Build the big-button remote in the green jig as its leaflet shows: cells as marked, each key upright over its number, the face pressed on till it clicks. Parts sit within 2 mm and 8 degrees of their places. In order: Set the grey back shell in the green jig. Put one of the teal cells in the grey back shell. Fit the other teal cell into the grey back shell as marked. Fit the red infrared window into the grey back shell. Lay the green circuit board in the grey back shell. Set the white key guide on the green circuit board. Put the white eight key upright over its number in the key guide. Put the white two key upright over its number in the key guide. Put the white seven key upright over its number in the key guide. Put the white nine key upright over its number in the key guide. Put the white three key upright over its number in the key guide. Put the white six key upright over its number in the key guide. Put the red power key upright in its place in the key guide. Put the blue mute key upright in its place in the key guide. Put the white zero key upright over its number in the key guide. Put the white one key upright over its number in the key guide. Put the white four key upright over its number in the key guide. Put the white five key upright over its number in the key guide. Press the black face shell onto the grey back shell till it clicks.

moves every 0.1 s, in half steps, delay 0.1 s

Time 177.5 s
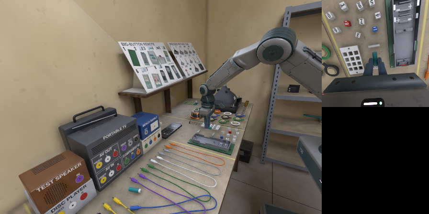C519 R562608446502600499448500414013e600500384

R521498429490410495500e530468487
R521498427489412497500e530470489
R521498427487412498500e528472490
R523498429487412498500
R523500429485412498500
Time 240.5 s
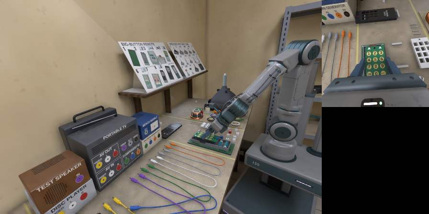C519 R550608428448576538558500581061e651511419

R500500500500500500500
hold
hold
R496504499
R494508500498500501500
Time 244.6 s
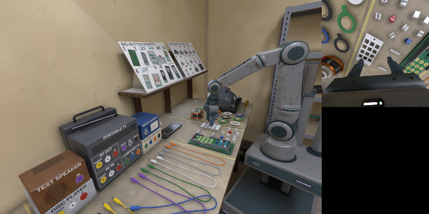C519 R569608463495600508479507403071e646512429

R519532530484572494500
R514524521488552495500
R505512511495528497500
R501504504
hold
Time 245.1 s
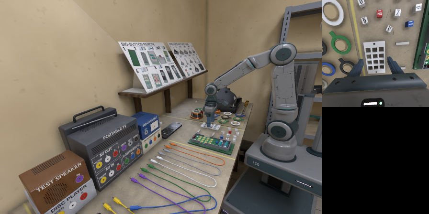C519 R572613468500600500442500418071e642512435

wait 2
R500502500500500500500
R499508502
R499514502500502500500
R498518501
R500516500
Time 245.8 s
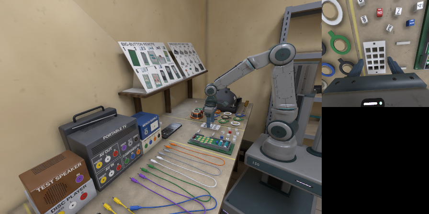C519 R572615468500600500442500419071e641513436

R500512500
hold
hold
hold
R500500500500500500487
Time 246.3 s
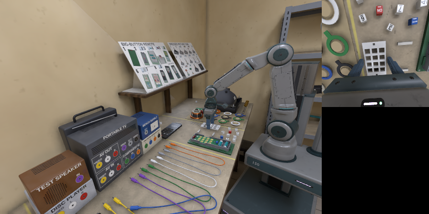C519 R572617468500600500442500419071e640513436

hold
hold
hold
R500496500
R500488500500500500496
R499480498
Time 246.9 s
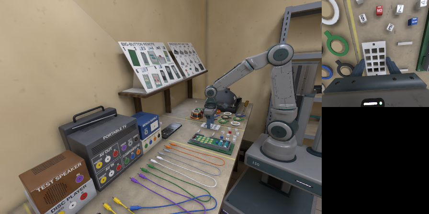C519 R572616468500600500442500419062e641513436

R496474495
R488472479
R474472451
R461480424
R452490406
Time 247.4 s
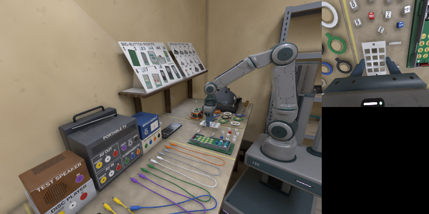C519 R567610459500600500442500419062e642512433

R448498398e478504510
R447500395
R450500398
R451500402
R458502420
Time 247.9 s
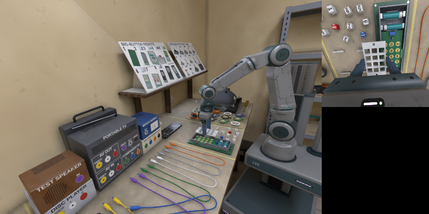C519 R554609434500600501442500419062e634514435

R472504446
R485504469
hold
hold
hold
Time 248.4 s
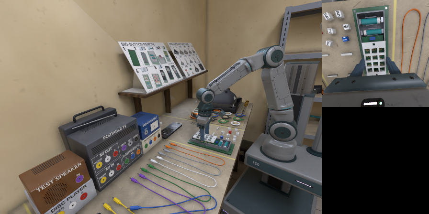C519 R550610426500600500442500419062e630515436

hold
R501504502
R501510502
R501516502
R502518501
R502516501
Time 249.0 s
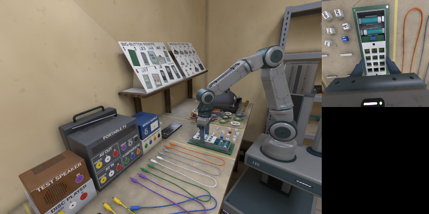C519 R550612427500600500442500419062e629515437

R501514502
hold
R500502500
hold
hold
R500500500500500500510
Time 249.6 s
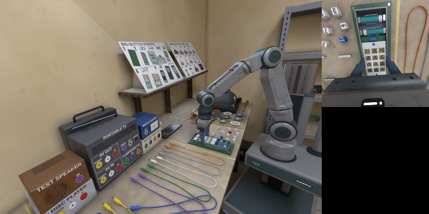C519 R551614427500600500442500419062e628515437

R500500500500500500507
hold
hold
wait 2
R500492500
R501484502
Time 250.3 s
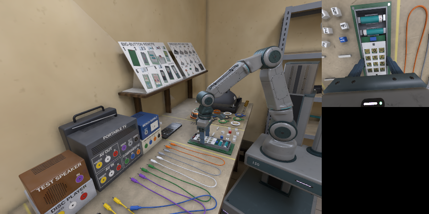C519 R551614427500600500442500419069e628515437

R501478510502506501500
R505478524505516503500
R507468548507532504500
R512458571510546507460
R516448591512558511460
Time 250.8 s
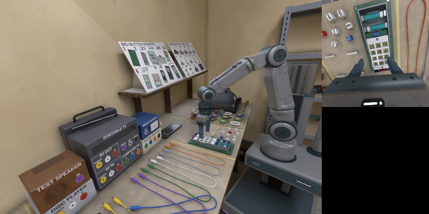C519 R552607436497600505427501431048e634513434

R519448601513564515473
R518452607511564518500
R517460612509562518500
R516470614507560519500
R515478616506558521500
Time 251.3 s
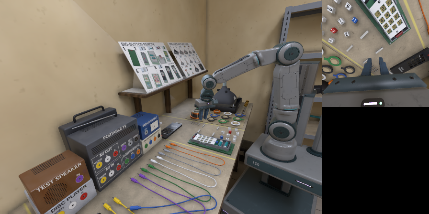C519 R557595462489598517403492479021e644512429

R515486616504554522500
R515488618502552522500
R515492616500552523500
R515496616498554521500
R517498616496554522500
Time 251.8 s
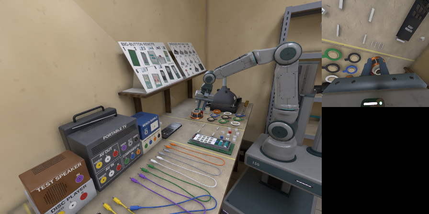C519 R561593491480595525407474524021e644512433

R517502616494554523500
R518502613492554523500
R518506613490554522500e486510554
R517508612490554522500
R517510610490552522500
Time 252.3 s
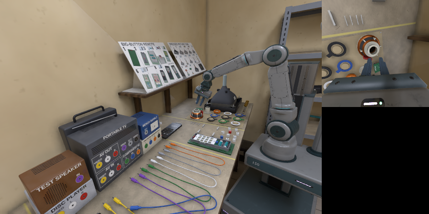C519 R566594520475593529434462565021e641514445

R516514606490552522500
R517516610488552522500
R517520612488552522500
R516520612488552522500
R515522610488552524500e486532573
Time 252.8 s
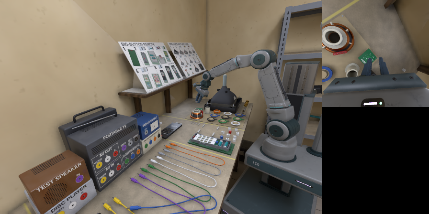C519 R570598547471591531477462590021e635520460

R514520608486552525500e490536574
R516522608486550525500
R513522604486548525500
R514524606488548524500
R514524608486550525500
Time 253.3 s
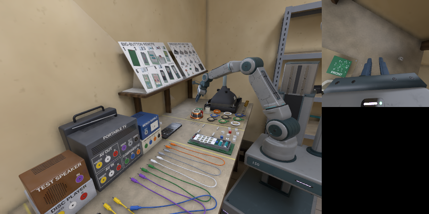C519 R574604574466588534525474593021e632530478

R514524608486548525500
R514524606486546525500
R512522599486544525500
R511522588486540523500
R511516568490530517500
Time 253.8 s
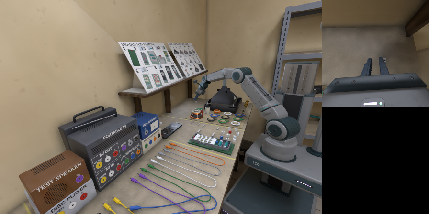C519 R577609599462585536562495578021e629547496

R506510544495520512500
R502504520
hold
R500500500500500500500
hold
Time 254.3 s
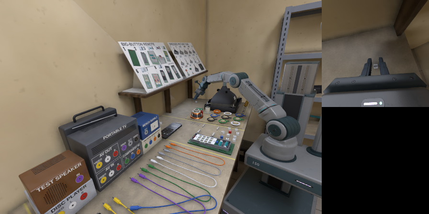C519 R578611605461584538569500572021e629552500

hold
R505504496
R508506491
R511510488e515486496
R510512491
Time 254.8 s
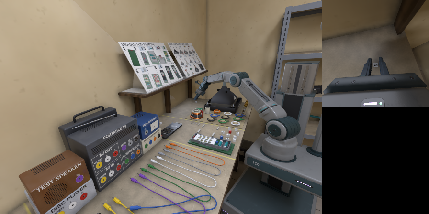C519 R579612604461584538569500572021e630550499

R507516496
R501516498
R498510499
hold
hold
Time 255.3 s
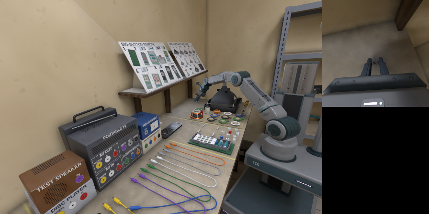C519 R580615603461584538569500572021e631550499

hold
R500500500500500500491
hold
hold
R500492500
R501484498
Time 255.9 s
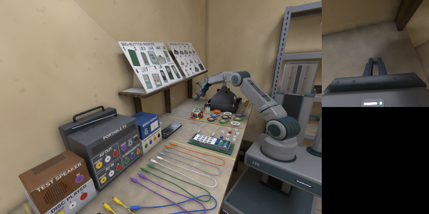C519 R580615603461584538569500572013e631550499

R499478490505494495500
R496480478511486488500
R491478455523472477500
R488474431534458465500
R486470408541444453500
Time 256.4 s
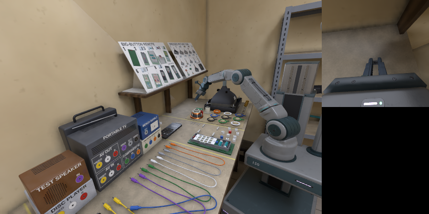C519 R579610597465584542558485580014e630540490

R483472399543438446500
R485474396541438440500
R483476397541440438500
R484478401536442438500e485454404
R484478401534442436500
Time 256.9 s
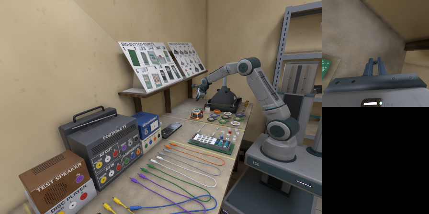C519 R575603572479580557495441581014e626524465

R485478402531444433500
R483478399528444430500
R483480399527446428500
R485478396525446426500
R482478395522446423500
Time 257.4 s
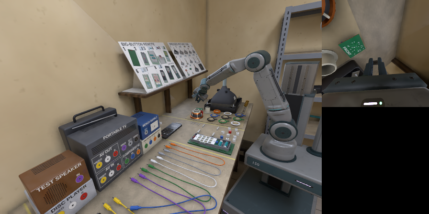C519 R571598547494571570428448546014e625517444

R484478394519448420500
R484480392516448416500
R481482391513450415500
R481482391509452416500
R481486391505452417500
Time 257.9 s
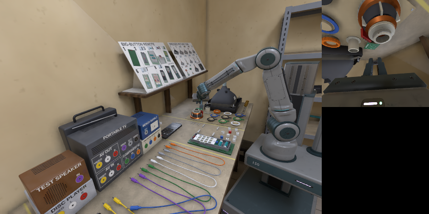C519 R566593521507560580400509502014e628515434

R483490388497452418500
R482494387491452419500
R480504385485450425500
R481512385478446429500
R483520384471444434500
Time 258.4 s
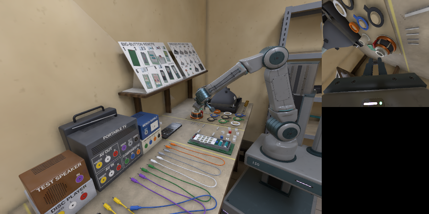C519 R561592492512558581436566462014e630514428

R483522384465442437500
R483524384465442435500
R487526383464442431500e480504497
R489528382465442429500
R490526384463442429500
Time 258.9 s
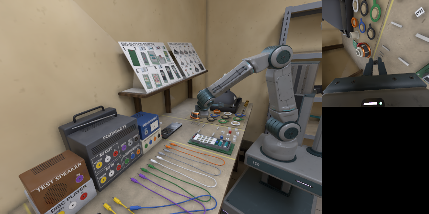C519 R557597463512573567506567426014e628515426

R491528382461442430500
R492528384458440433500
R492524394460444439500
R493522404462448448500
R494518429471462465500
